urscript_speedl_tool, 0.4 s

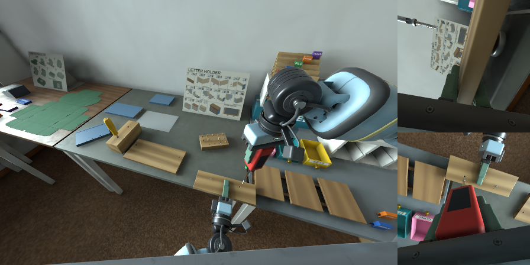R 171 327 228, 0 100 1, -97 0 -24, 42. L 116 550 245, 25 -1 97, 1 100 1, 16. Base. Head -3 45. Camera 1345, 0 70 71, 100 0 0

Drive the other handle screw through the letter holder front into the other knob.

speedl(in_tool([0.044, 0.000, -0.001, -0.01, 0.02, 0.00]), a=5) # right
rq_move(181) # right
speedl(in_tool([-0.015, -0.040, -0.107, -0.01, 0.07, -0.01]), a=5) # left
rq_move(255) # left
set_base([0.000, 0.000, 0.000])
set_head([0.00, 0.00])
